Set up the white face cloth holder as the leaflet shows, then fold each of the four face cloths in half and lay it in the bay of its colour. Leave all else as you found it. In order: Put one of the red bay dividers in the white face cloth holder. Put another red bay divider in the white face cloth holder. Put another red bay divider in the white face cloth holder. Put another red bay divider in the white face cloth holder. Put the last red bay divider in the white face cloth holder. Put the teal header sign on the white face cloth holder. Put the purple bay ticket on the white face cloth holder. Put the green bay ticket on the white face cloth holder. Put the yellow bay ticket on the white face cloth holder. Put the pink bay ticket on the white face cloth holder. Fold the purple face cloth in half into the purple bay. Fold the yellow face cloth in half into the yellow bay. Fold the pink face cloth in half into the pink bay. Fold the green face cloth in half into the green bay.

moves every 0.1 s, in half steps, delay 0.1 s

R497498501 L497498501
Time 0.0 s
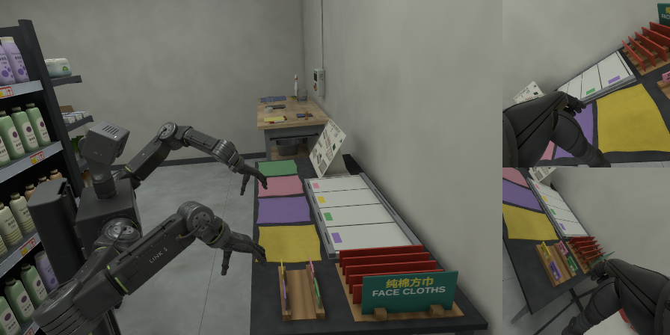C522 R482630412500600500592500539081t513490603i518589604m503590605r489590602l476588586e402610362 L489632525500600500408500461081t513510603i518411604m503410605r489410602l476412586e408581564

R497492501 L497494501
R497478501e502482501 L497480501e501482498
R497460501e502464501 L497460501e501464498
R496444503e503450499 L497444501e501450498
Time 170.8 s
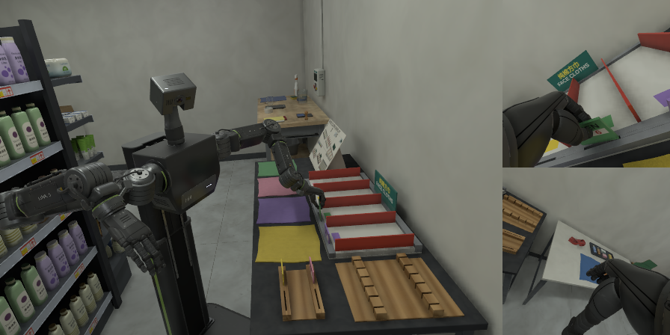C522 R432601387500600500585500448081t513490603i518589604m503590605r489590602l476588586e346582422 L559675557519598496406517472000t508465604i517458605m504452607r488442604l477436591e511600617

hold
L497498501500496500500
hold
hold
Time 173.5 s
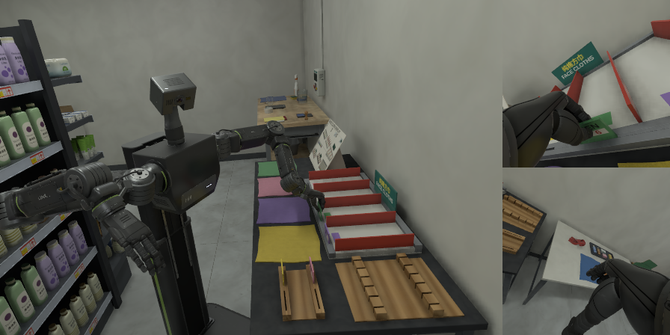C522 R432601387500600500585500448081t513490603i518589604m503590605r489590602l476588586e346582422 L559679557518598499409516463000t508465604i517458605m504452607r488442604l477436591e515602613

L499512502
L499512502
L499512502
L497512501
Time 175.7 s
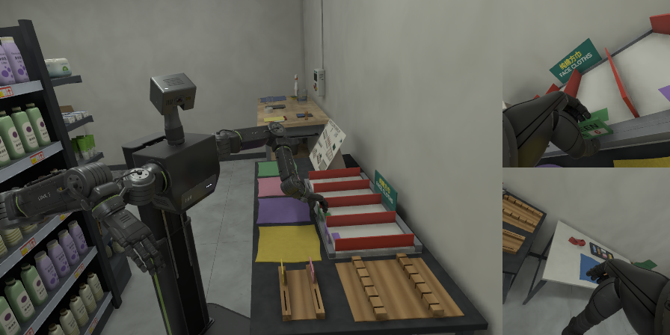C522 R432601387500600500585500448081t513490603i518589604m503590605r489590602l476588586e346582422 L559683557518598499409516463038t512486604i518435605m504435605r489428602l477421590e516603611

Lr500504500l500502501
Ll500503501
Ll501504501
Ll500504501
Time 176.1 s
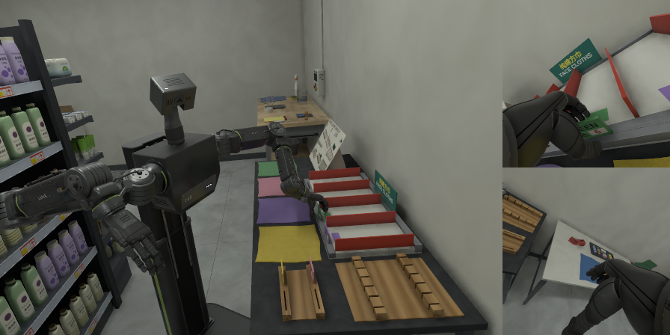C522 R432601387500600500585500448081t513490603i518589604m503590605r489590602l476588586e346582422 L559683557518598499409516463042t512487604i518434605m504433605r489432602l477422591e516603611

Ll500504501
Ll500504500
Ll500504500
Ll500504500
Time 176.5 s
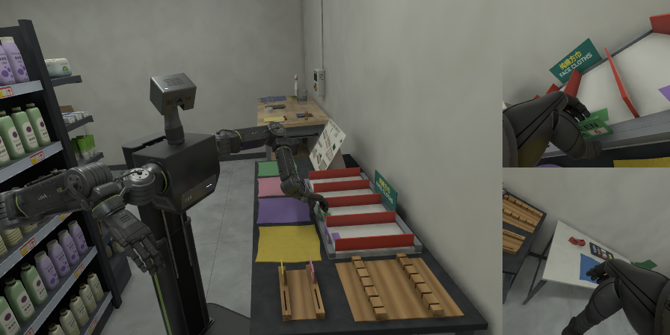C522 R432601387500600500585500448081t513490603i518589604m503590605r489590602l476588586e346582422 L559683557518598499409516463042t512487604i518434605m504433605r489433602l477427592e516603611

hold
L499488502
L499468502
L499450502
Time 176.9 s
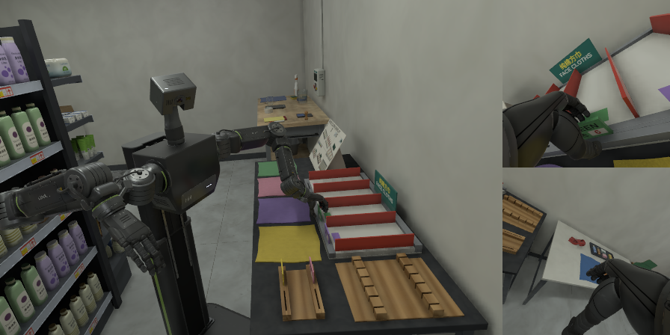C522 R432601387500600500585500448081t513490603i518589604m503590605r489590602l476588586e346582422 L559682557518598499409516463042t512487604i518434605m504433605r489433602l477431592e516603611

L497440501
L497446501
hold
hold
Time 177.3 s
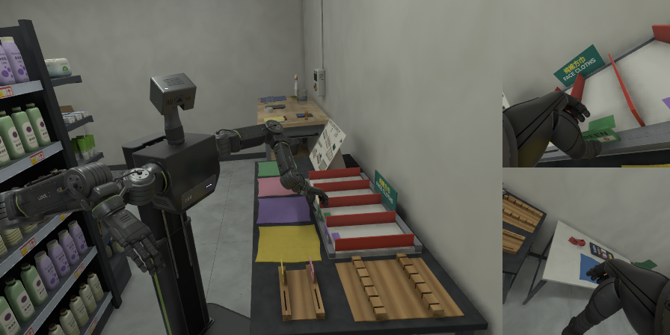C522 R432601387500600500585500448081t513490603i518589604m503590605r489590602l476588586e346582422 L559674557518598499409516462042t512487604i518434605m504433605r489433602l477431592e513601615

L500494500
hold
L499498502
L497498501t500498500i500502500m500503500r500503500l500503500
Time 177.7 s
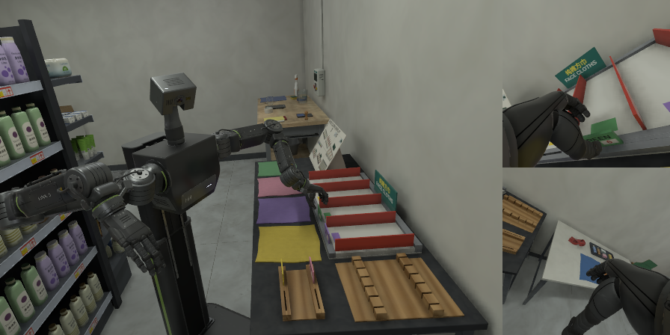C522 R432601387500600500585500448081t513490603i518589604m503590605r489590602l476588586e346582422 L559672557518598499409516462042t512487604i518434605m504433605r489433602l477431592e513600615

L492494493499506502500t500492500i500508500m500508500r500508500l500508500
L484488480497514505500t500489500i500512500m500512500r500512500l500512500
L473482462495524509500t500490500i500511500m500510500r500511500l500510500
L463476447493530512500t501497500i500501500m500501500r500505500l500505500
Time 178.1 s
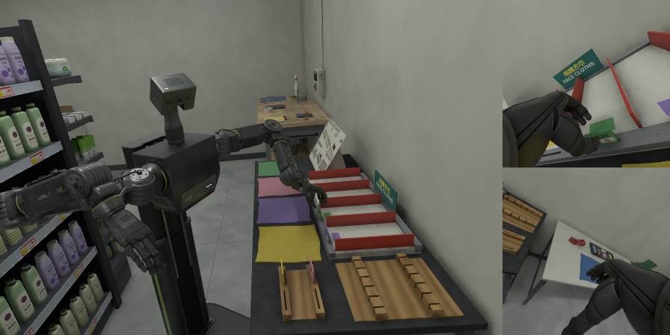C522 R432601387500600500585500448081t513490603i518589604m503590605r489590602l476588586e346582422 L557671555516599497407515466025t512480604i518442605m504443605r489442602l477441592e512600616

L455474436492536514500t501487497i500506499m500503499r500503500l500502500e504488497
L453474428491538513500t500499500i500502500m500502500r500501500
L451478423491538513500i500501500m500501500
L449482419491538513500t501493498i500504499m500503499
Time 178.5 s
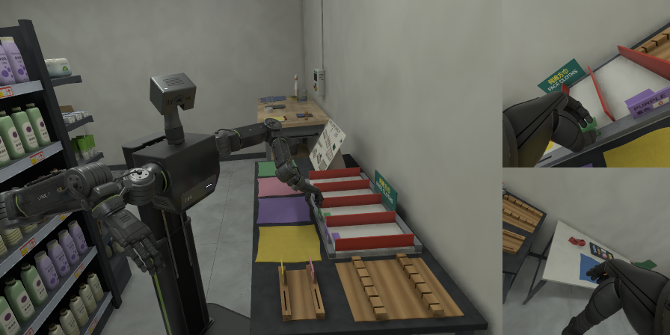C522 R432601387500600500585500448081t513490603i518589604m503590605r489590602l476588586e346582422 L550667544508599491401507484013t513472603i518447605m504446605r489446602l476444592e513599615

L445488413493534512500t500501501i500500501m500501500
L443492409495528509500t501495499i500503499m500502499
L440496401497522505500t501488496i499507498m500504499e555496421
L437500395498518504500t500503501i500499500m500499500e560496399
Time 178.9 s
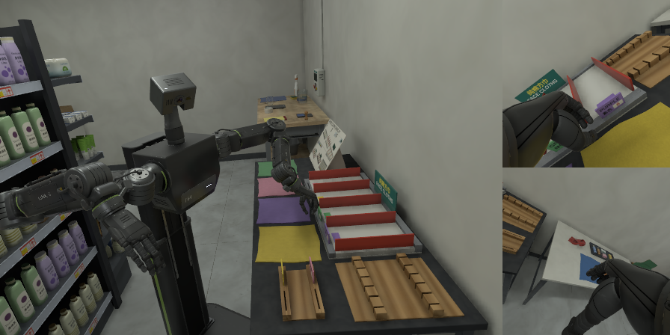C522 R432601387500600500585500448081t513490603i518589604m503590605r489590602l476588586e346582422 L542666530500599487400501502009t513470603i518449605m504448604r489446602l476444592e517598610

L436500387499516502500m500498501e562496379
L435500382500514500500t499510503e561486360
L432500378498514499500m500499501e551466336
L432500376498514499500e540444323
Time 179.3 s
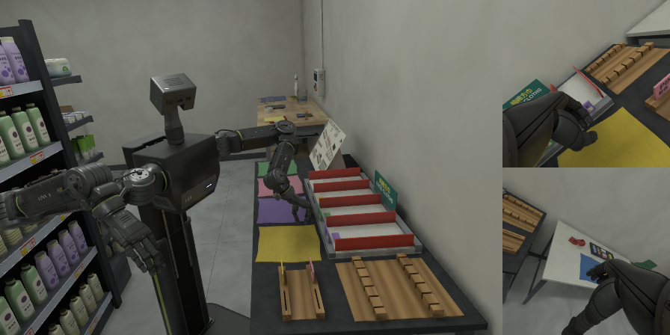C522 R432601387500600500585500448081t513490603i518589604m503590605r489590602l476588586e346582422 L532666512498599487401500511014t513473604i518448605m504447605r489446602l476444592e527597592

L432500376498514499500e522434316
L435500377500512500500e501438316
L436502380500512500500e482442321
L438504381500512500500e471456338
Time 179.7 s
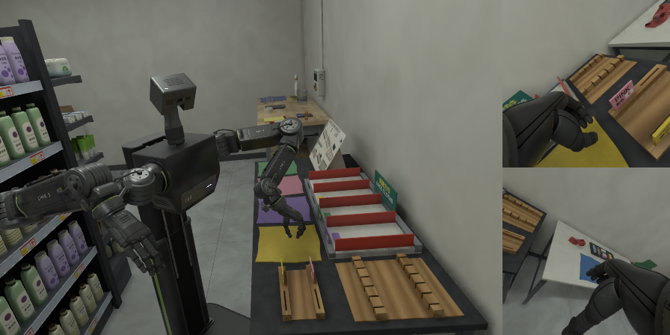C522 R432601387500600500585500448081t513490603i518589604m503590605r489590602l476588586e345582422 L521666491498599486402500518015t513474604i518448605m504447605r489446602l476444592e532588563

L440512385500512500500e464486354
L445524392e465514378
L453532410e469532403
L465534431e473534426
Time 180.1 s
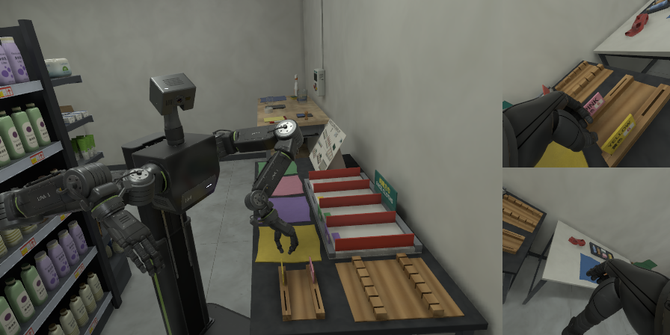C522 R432601387500600500585500448081t513490603i518589604m503590605r489590602l476588586e345582422 L512669473497599487403500523015t513474604i518447605m504447605r489446602l476444592e527584539

L478526458
hold
hold
hold
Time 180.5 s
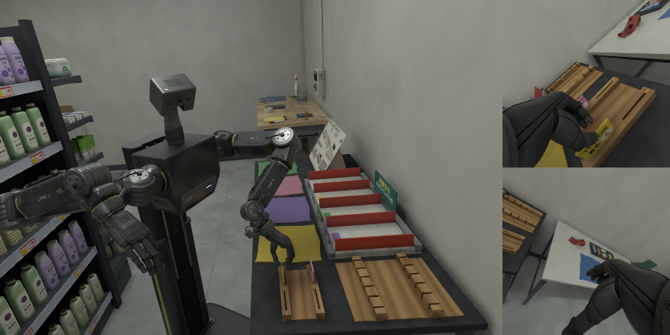C522 R432601387500600500585500448081t513490603i518589604m503590605r489590602l476588586e346582422 L509673465497599487403500524015t513474604i518447605m504447605r489446602l476444592e524589529

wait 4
L500500504
hold
hold
hold
L501504503
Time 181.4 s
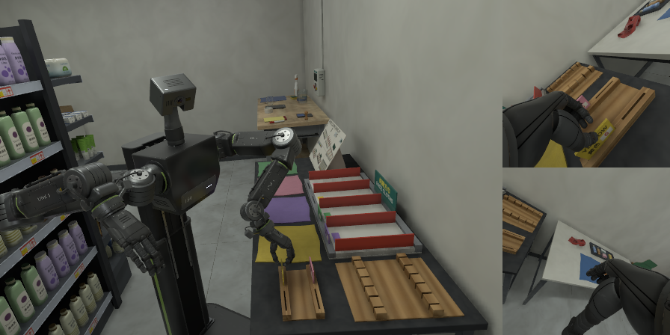C522 R432601387500600500585500448081t513490603i518589604m503590605r489590602l476588586e346582422 L509673465497599487403500524015t513474604i518447605m504447605r489446602l476444592e524589529

L501510503
L499520502
L499528502
L499534502
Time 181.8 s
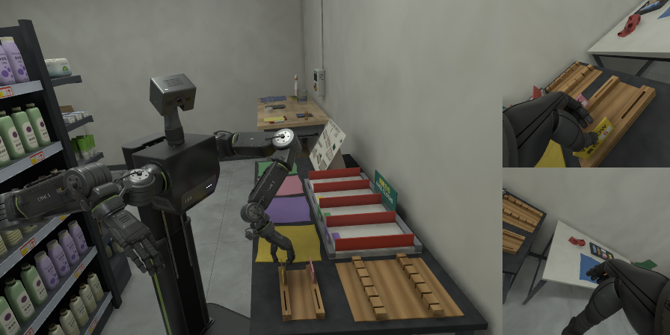C522 R432601387500600500585500448081t513490603i518589604m503590605r489590602l476588586e346582422 L509675465497599487403500524015t513474604i518447605m504447605r489446602l476444592e524590529

L499536502
L499532502
L499524502497502501500
L501514503
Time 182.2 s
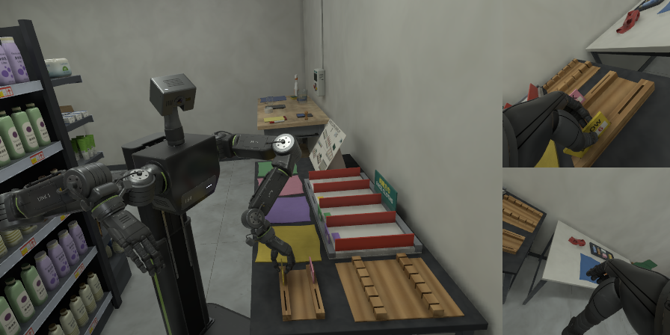C522 R432601387500600500585500448081t513490603i518589604m503590605r489590602l476588586e346582422 L509681465497599487403500524015t513474604i518447605m504447605r489446602l476444592e523595528

hold
L500502504500500500500
hold
hold
hold
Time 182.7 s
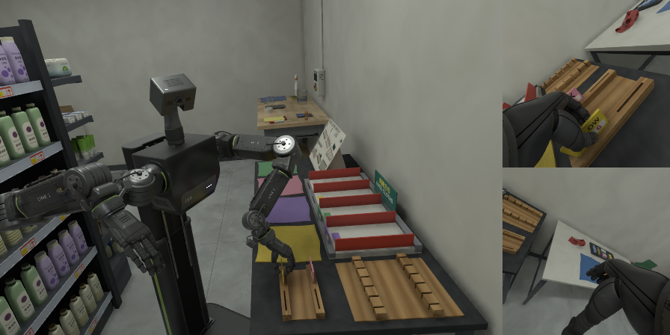C522 R432601387500600500585500448081t513490603i518589604m503590605r489590602l476588586e346582422 L509682465496599486403500525015t513474604i518447605m504447605r489446602l476444592e524596528

L499498502t500495500i500504500m500505500r500505500l500506500
hold
Lt500495500i500504500m500506500r500505500l501506500
Lt500496500i500505500m500506500r500505500l501506500
Lt500496500m500506500r500505500l500506500
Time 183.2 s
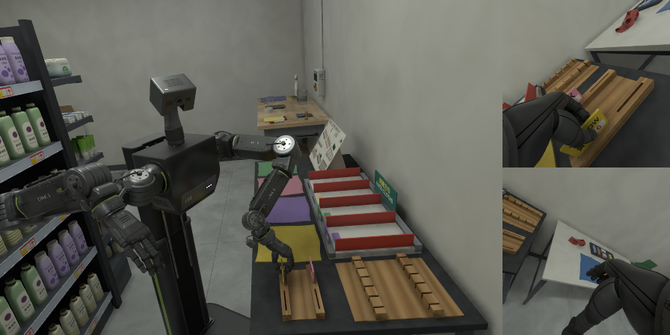C522 R432601387500600500585500448081t513490603i518589604m503590605r489590602l476588586e346582422 L509682465496599486403500525005t513469604i518451605m504452606r489452602l477451592e524596528

Lt500496500i500505500m500505500r500505500
Lt501489496i499505498m500502498r500505500l500504500
Lt503478489i499511494m500504496
Lt504469482i499516491m501507495
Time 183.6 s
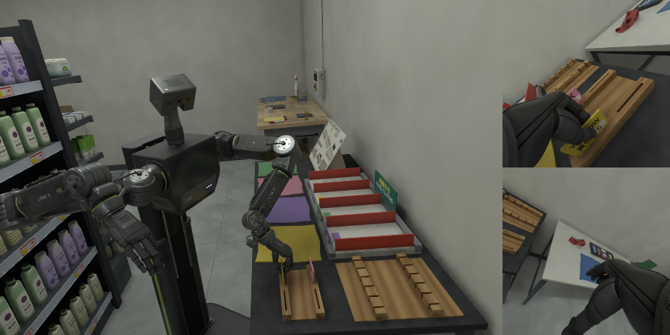C522 R432601387500600500585500448081t513490603i518589604m503590605r489590602l476588586e346582422 L509682465496599486403500525000t513467605i518454606m503456605r489458602l476457592e524596528

Lt503472484
Lt503473485i500518492m501509496r501506497
hold
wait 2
L499478502e500482500
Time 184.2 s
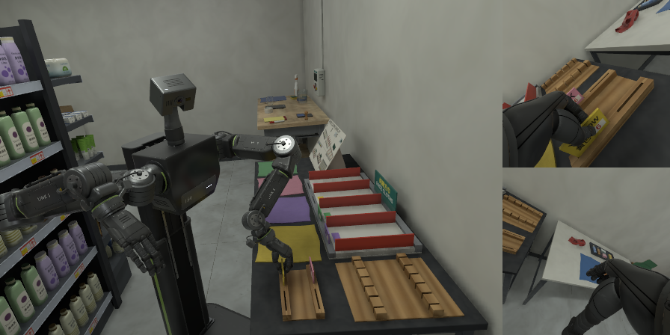C522 R432601387500600500585500448081t513490603i518589604m503590605r489590602l476588586e346582422 L509682465496599486403500525000t514465604i515454605m505456605r489459602l477458592e524596528

L500456504e502464505
L500432512
L502422526
L505430553e515438547
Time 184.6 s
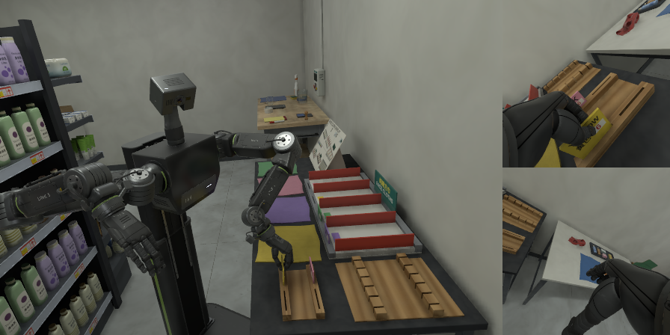C522 R432602387500600500585500448081t513490603i518589604m503590605r489590602l476588586e345582422 L509677466497599486403500525000t514465604i515454605m505456605r489460602l477458592e524592529

L511450579t500473485i501518491r501501500e513432555
L518470596e514440565
L522482606e516456575
L526490610e524478598
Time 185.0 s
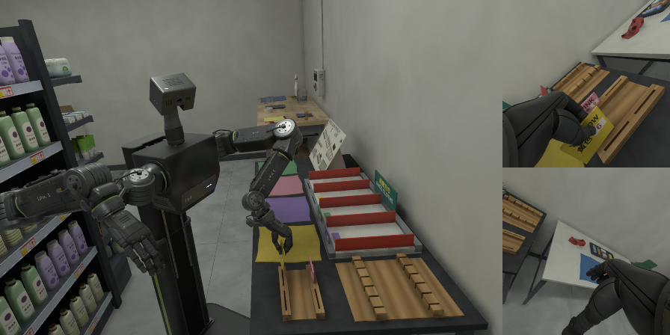C522 R432601387500600500585500448081t513490603i518589604m503590605r489590602l476588586e345582422 L511668476497599486403500525000t515465603i517453605m505456605r490460602l477458592e526582537

L530494612i498517492r500504498e523494608
L530496615e518498617
L532496616e509498624
L532496616t499473485i496515492r501503498e504506642
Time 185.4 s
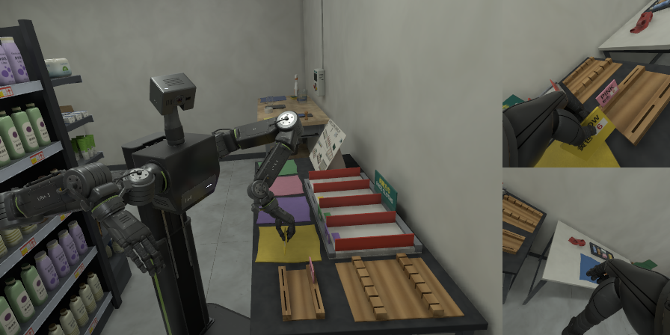C522 R432601387500600500585500448081t513490603i518589604m503590605r489590602l476588586e345582422 L515666493496599486403500525000t515465604i520454605m505456605r489459603l477458592e530579554

L532496616e493530665
L534498617e477556691
L536498618i494511495r502507496e454568703
L540500618e428576702
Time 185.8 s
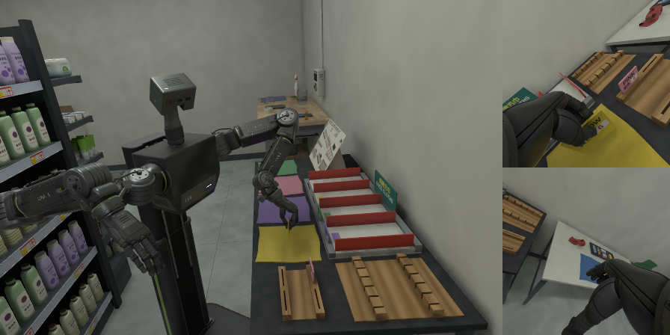C522 R432601387500600500585500448081t513490603i518589604m503590605r489590602l476588586e345582422 L521666511496599486403500525000t515467604i523456604m505456605r489458603l477457592e530582580

L541500616e405574690
L539500615i495514494r501505497e383568675
L537500616
L535498615499500497500i497517492r501504498e362546630
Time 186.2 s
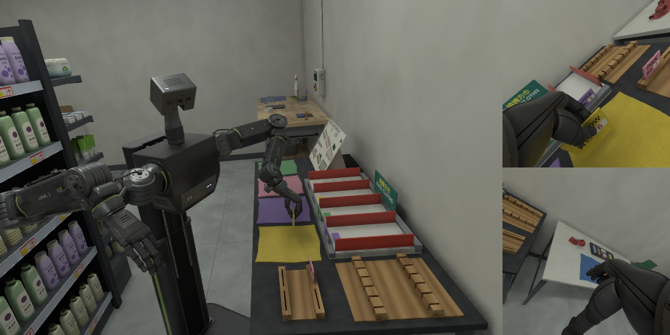C522 R432601387500600500585500448081t513490603i518589604m503590605r489590602l476588586e346582422 L527666529496599486403500525000t515466604i520454605m505457605r490460602l477458592e516594611

Re498494504 L535498615500500496500i499520490r501502499e361530606
L536498618t498475486e365518588
L535500622501498494500i501521489r500499500e369506572
L536498621
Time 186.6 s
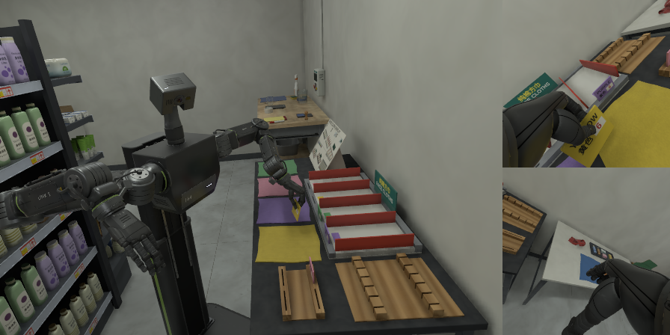C522 R432601387500600500585500448081t513490603i518589604m503590605r489590602l476588586e346582422 L533666547497599486403501525000t515464603i517452606m505457605r490462601l477458592e495600630

L537498619499498493500t497475486i499520490
L538498617
L540498613501500494500
L542498610501500494500e442484514
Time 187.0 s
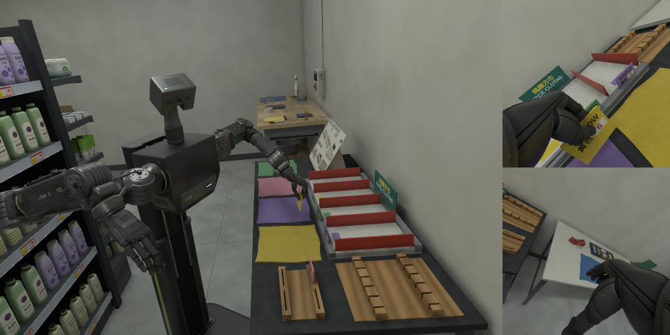C522 R432601387500600500585500448081t513490603i518589604m503590605r489590602l476588586e346582422 L539666566500599486403503524000t515465603i517453605m505456605r490460601l477458592e476599638

L543498604
L546502599500500496500
L550506592500500496500
L558524585
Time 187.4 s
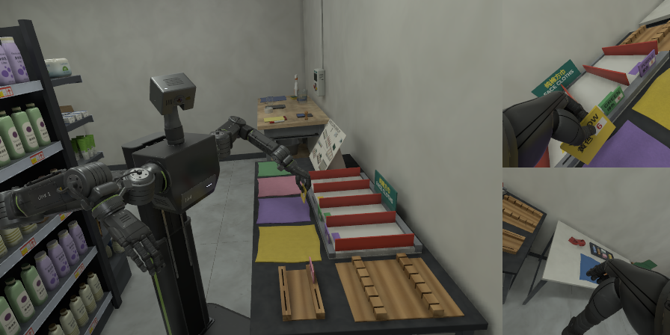C522 R432601387500600500585500448081t513490603i518589604m503590605r489590602l476588586e346582422 L546666583502599486403505525000t515465603i517453605m505456605r490460601l477458592e469596640

L562540578
L558548564
L548544549501498498500
L531530531
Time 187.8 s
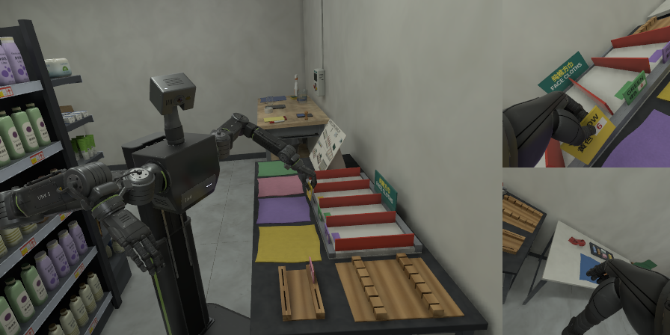C522 R432601387500600500585500448081t513490603i518589604m503590605r489590602l476588586e346582422 L555671596503599486403506525000t515465603i517453605m505456605r490460601l477458592e474593639

hold
Lt496475486m499509495
hold
hold
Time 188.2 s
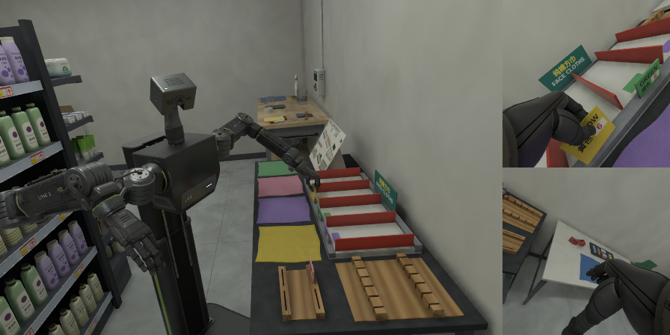C522 R432601388500600500585500448081t513490603i518589604m503590605r489590602l476588586e346582422 L559675599503599486403507524000t514465603i517453605m505456605r490460601l477458592e478593637

hold
hold
hold
L496498498
hold
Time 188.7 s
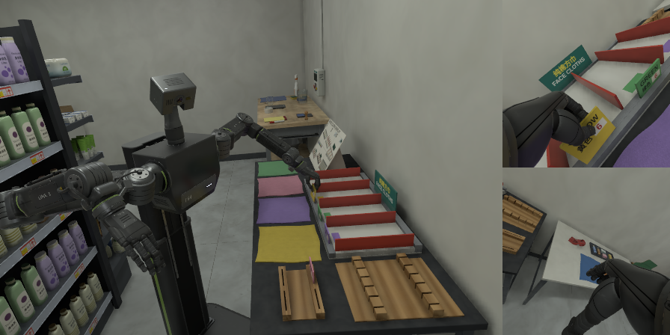C522 R432601387500600500585500448081t513490603i518589604m503590605r489590602l476588586e346582422 L559675600504599486403507524000t514465603i517453605m504456605r490459601l477458592e478593637

hold
L498500499
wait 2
Lt496476487m500508495r500501500
hold
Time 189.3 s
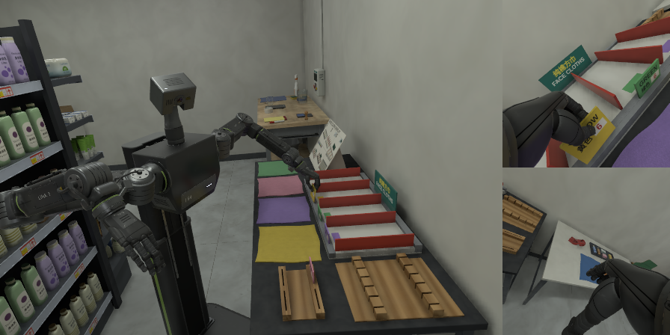C522 R432601387500600500585500448081t513490603i518589604m503590605r489590602l476588586e346582422 L559675599504599486403507524000t514465603i517453605m504456605r490459601l477458592e478593638

L498500499499502497500
L498500499499502493500m501508496r501503499
L497502501500504491500
L496502503500504488500
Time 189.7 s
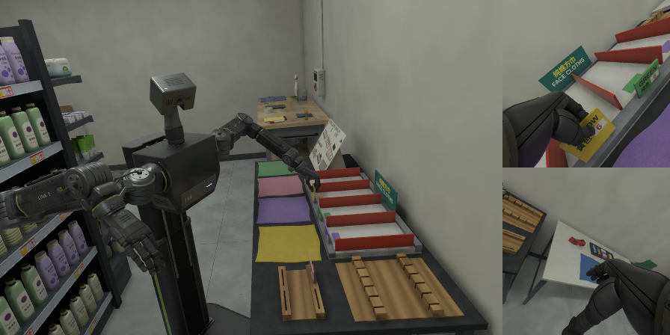C522 R432601387500600500585500448081t513490603i518589604m503590605r489590602l476588586e346582422 L559675599505599486403508525000t513465603i517453605m503456605r490458602l477458592e478594638

L497502501501504487500
L497502501499504486500
L497502501499504486500
L496502503500504488500
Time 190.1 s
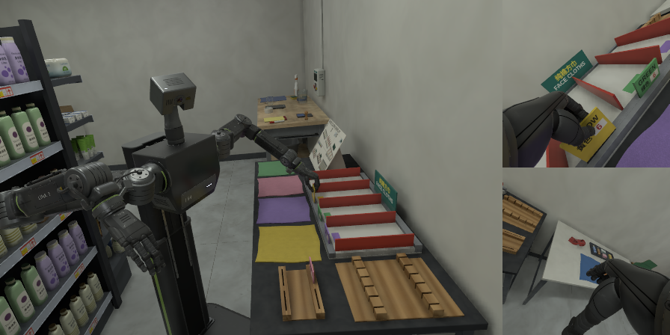C522 R432601387500600500585500448081t513490603i518589604m503590605r489590602l476588586e346582422 L559675599511598486405515527000t513465603i517453605m504456605r490458602l477458592e476596638

L497502501500504488500
hold
hold
hold
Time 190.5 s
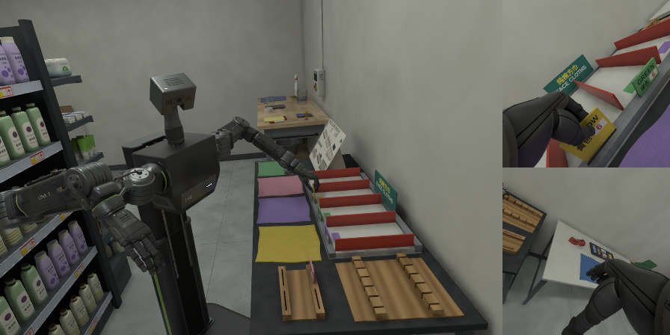C522 R432601388500600500585500448081t513490603i518589604m503590605r489590602l476588586e346582422 L559676599517597485407521529000t513465603i517453605m504456605r490458602l477458592e473598639

L500500500
hold
hold
L499498502502496501500
L497498501504492502500
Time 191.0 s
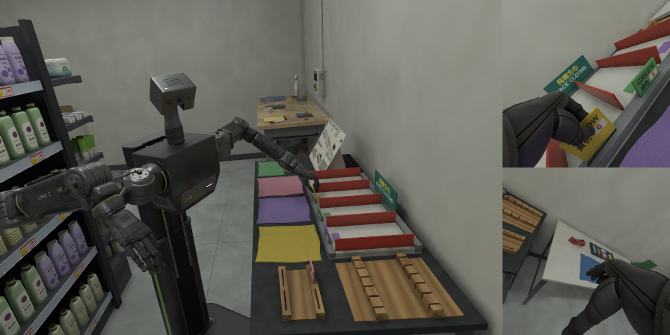C522 R432601387500600500585500448081t513490603i518589604m503590605r489590602l476588586e346582422 L559676599518597485407521529000t513465603i517453605m504456605r490458602l477458592e473599639

L497498501504490502500
L498498499504490502500
hold
hold
